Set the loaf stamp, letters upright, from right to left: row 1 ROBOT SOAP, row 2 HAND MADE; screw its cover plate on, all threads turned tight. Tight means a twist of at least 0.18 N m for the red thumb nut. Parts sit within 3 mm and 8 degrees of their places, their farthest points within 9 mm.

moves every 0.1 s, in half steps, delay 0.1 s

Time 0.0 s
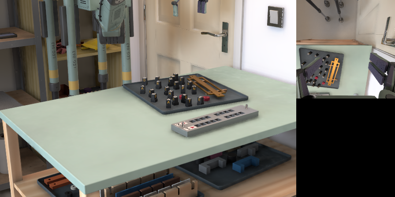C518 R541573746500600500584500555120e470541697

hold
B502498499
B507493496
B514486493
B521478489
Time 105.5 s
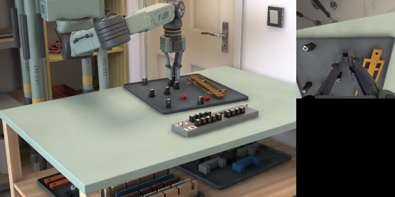C518 R523622700500600501592500540012e472567625

R502436490500504500500
R507446469500514500500
R515466444500522500500
R525486411500534500500
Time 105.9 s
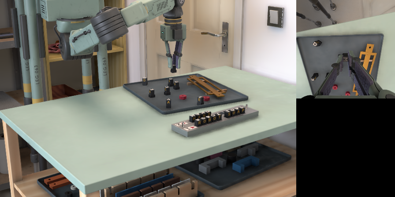C518 R523611698500600501593500536012e470562626

R532496388500544500500
R533500376498550501500
R534502372498550501500
R537500367498552500500
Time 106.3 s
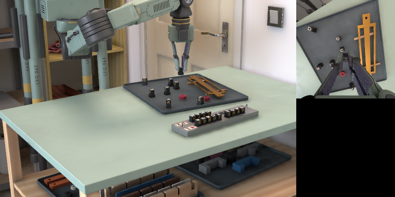C518 R530609677499600501600501508012e460563621

R538500365498552500500
R535502369498552500500
R535502369498552500500
R536504371498550500500
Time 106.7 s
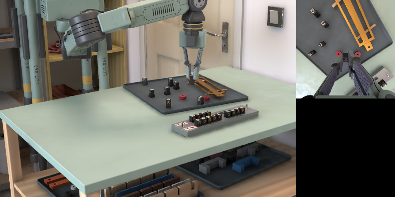C518 R538609649499600501595501470012e454564619

R536508371496550499500
R536510373496552499500
R535512379499548498500
R533510395498542500500
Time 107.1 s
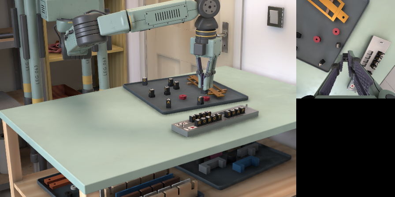C518 R546610619499600501575502434012e459566620

R526508414496534499500
R520504443496524499500
R513504464498514500500
R508502485498506500500
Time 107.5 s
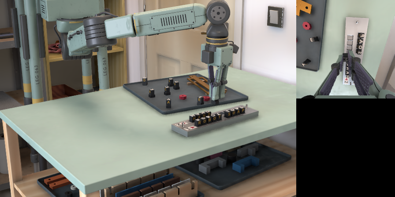C518 R551612604499600501560501420012e464567622

hold
hold
hold
R502514500
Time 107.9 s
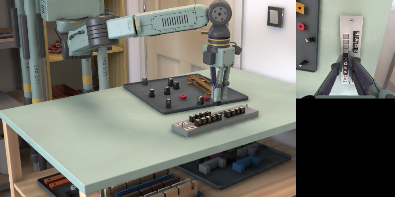C518 R552612602500600500558500418012e465567622

R502526500
R500532498
R500528500
R500522500
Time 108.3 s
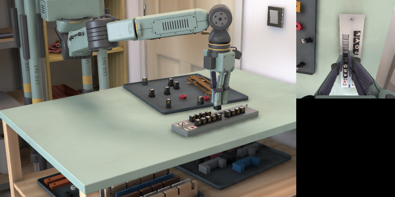C518 R552616602500600500558500418012e465569621

R500520500
R500518500
R500516500
R500512500
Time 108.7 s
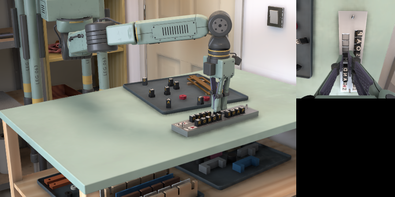C518 R552621602500600500558500418012e464571620

R500506500
hold
hold
R500502500500500500511
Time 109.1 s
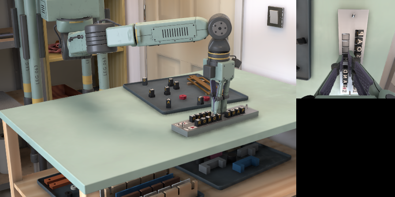C518 R552622602500600500558500418012e464572620

hold
hold
hold
hold
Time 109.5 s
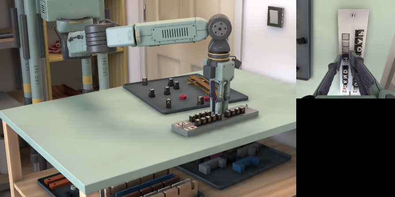C518 R552622602500600500558500418023e464572620

hold
R502492500
R502480500
R497466503500502500500
R488458509500506500500
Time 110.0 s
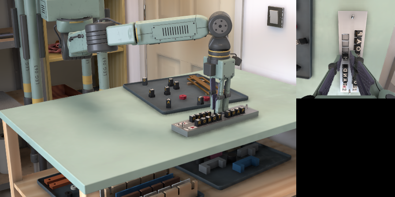C518 R552620602500600500558500418023e464571621

R472460522500516500500
R452476538500526500500
R434492554500536500500
R419498565502544500500e410488483
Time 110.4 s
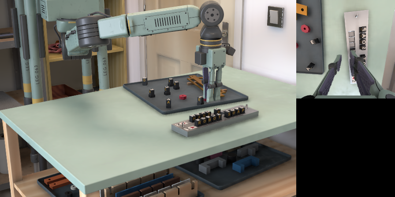C518 R545613607500600500546500411023e458566620

R411500572502548500500
R409504573502550500500
R416510569502546500500
R431514556501538502500
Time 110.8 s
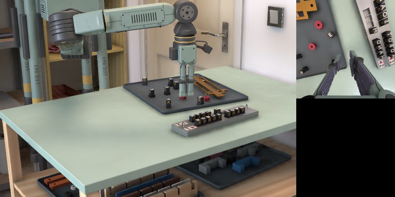C518 R526614622501600499513499401023e438563617

R449514541503528503500
R466510529502520500500
R484506515502510500500
R495502505
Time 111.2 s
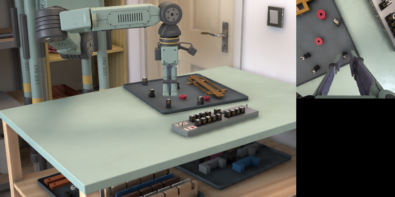C518 R517616629501600499495500400023e427560618

hold
R500500500
hold
R498510500
R498526500
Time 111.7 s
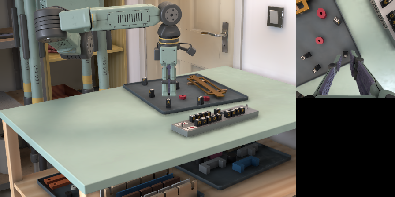C518 R516616630500600500494500400023e427561618

R498534501
R498530501
R498518500500498500486
R500510500
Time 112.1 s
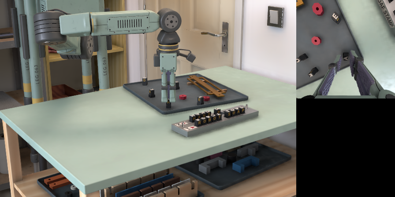C518 R516622630500600500494500400023e426563617

R500504500500500500500
hold
hold
R500500500500500500495
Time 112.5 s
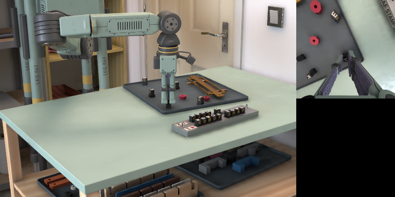C518 R516623630500600500495500400012e426563617

hold
R500500500500500500504
hold
hold
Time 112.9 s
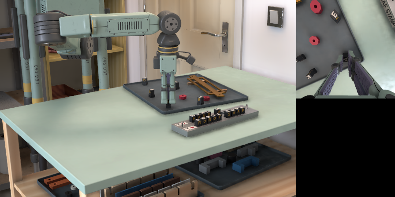C518 R516623630500600500495500400012e426563617

R500484500
R500468500
R502446499500502500500
R505436497500508500500
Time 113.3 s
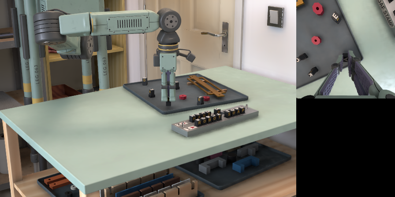C518 R516620630500600500495500400012e426562617

R514446491500524500500e515480508
R522468485500540500500e525504498
R534488477500562500500e536506496
R544496471500580500500
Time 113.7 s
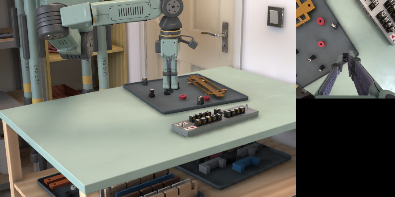C518 R519609628500600501474501404012e431559618

R550500469500588500500e549500499
R551500467498592500500e552510498
R551502465498594500500
R551500465498592500500
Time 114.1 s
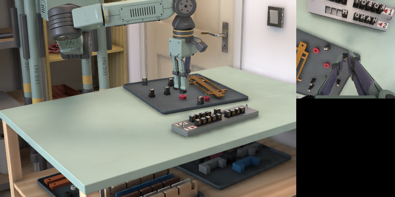C518 R528609622500600501426500433012e439559618

R551500467498594500500
R553502465498594500500e554504507
R553504465498594500500e555520503
R553508465500596500500
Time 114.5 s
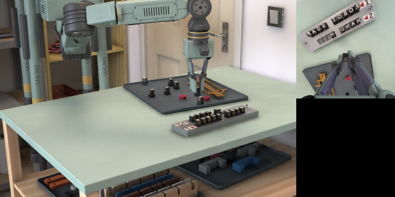C518 R541609614500600501400500502012e453559621

R549510466500592500500
R547510468498586500500
R541510473498576500500
R534508479498562500500
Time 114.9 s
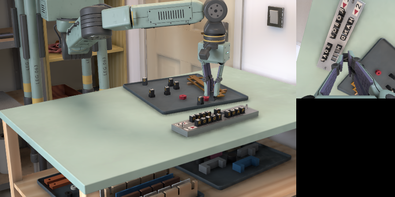C518 R550611608499600501418499557012e462560623

R522506485498542500500
R514504491498526500500
hold
hold
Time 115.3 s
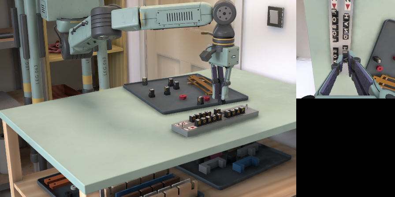C518 R555612604499600500441500581012e468561626

hold
R500512500
R500524500
R500532500
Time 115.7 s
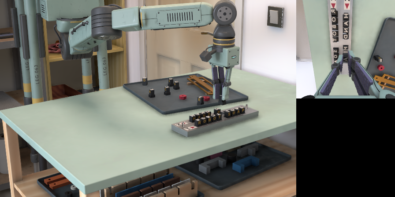C518 R556614604500600500442500581012e468562625

R500528500
R500524500
R500520498
R498518500
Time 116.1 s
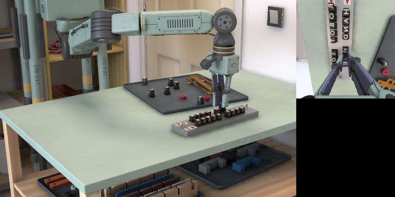C518 R556619604500600500442500581012e468564624

R498516500
R500516500
R500506500
hold
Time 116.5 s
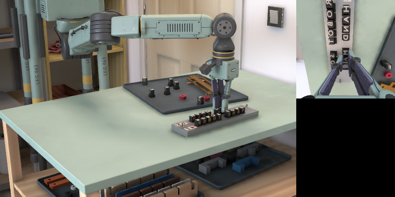C518 R555622604500600500442500581012e467565624

hold
hold
R500502500500500500511
hold
hold
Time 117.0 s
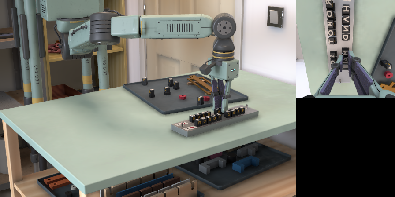C518 R555622604500600500442500581014e467565624

hold
hold
hold
R500492500
R500480500
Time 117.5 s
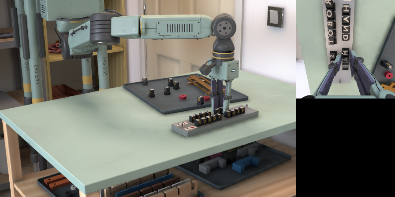C518 R555622604500600500442500581023e467565624

R499466504500498500500
R493456513500490500500
R480460534500476500500
R464476557502460500500
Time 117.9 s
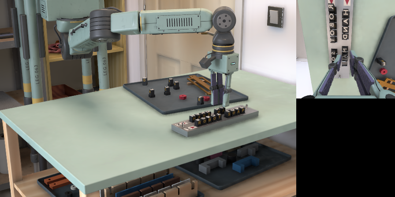C518 R554615606500600500438500578023e465561624

R448492582502442500500
R437500602502428500500e430512475
R430500615500420500500e432524474
R427500616500418500500e441520480
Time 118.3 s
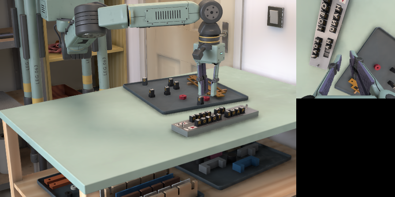C518 R543613624500600500411500545023e451561620

R425500618502416500500
R425500620503416503500
R424502622501416502500
R427502620501416502500
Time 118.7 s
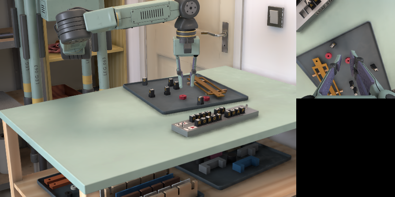C518 R529613645501600500400501494023e443562618

R427504620502414500500e492522492
R427506616504416501500e500510498
R427508616503418503500e513506499
R430508615501420502500e531508501
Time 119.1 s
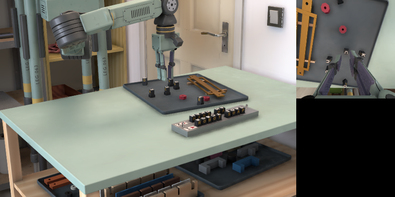C518 R513614670501600500421501438023e440564617

R436510608501426502500e543512500
R444510590501436502500e547510503
R460506567503454503500e540508503
R473504545504468501500e530510503
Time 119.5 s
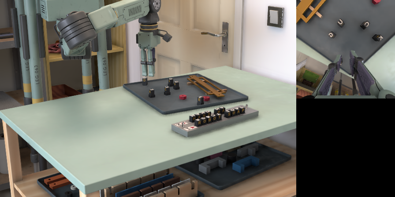C518 R500615690500600499462499408023e448564618

R486502525502482500500
hold
hold
R500500500
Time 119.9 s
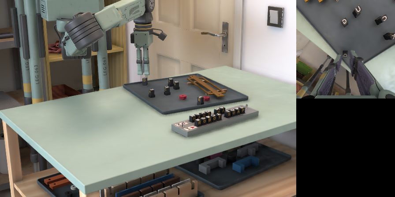C518 R496616697500600500477500403023e452565618

hold
R500510502
R501526502500502500500
R502534500500504500500
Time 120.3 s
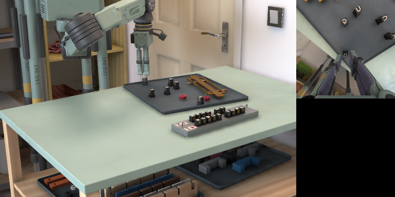C518 R496617697500600500476500403023e452566618

R500530500
R500518500500502500486
R500510500500500500500
R500504500
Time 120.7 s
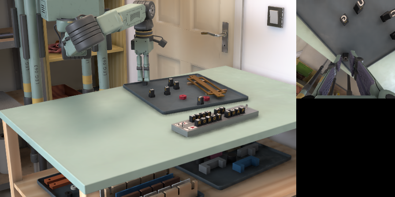C518 R496623697500600500474500403019e453567618

hold
hold
hold
R500502500500500500496
